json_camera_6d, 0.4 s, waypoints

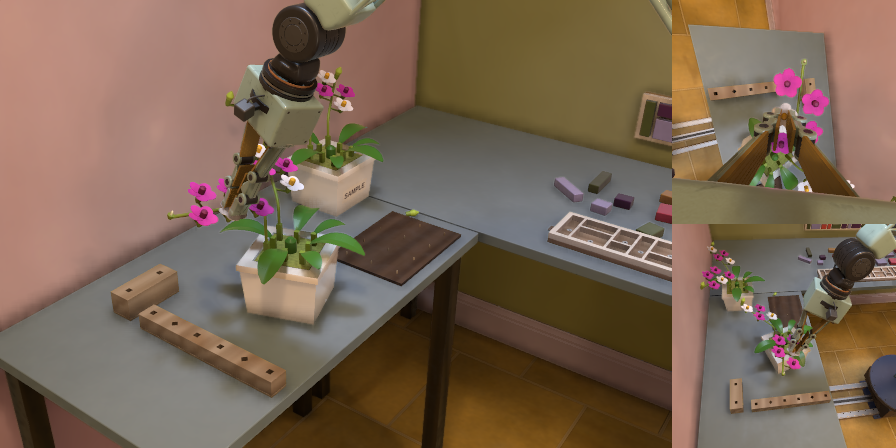R -171 -42 1383, -39 73 56, -55 -67 50, 11. Camera 921, 1 -87 -49
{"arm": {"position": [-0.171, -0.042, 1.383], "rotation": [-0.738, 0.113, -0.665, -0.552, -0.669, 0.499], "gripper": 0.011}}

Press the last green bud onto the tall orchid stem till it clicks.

{"arm": {"position": [-0.171, -0.041, 1.383], "rotation": [-0.738, 0.113, -0.665, -0.551, -0.669, 0.499], "gripper": 0.026}}
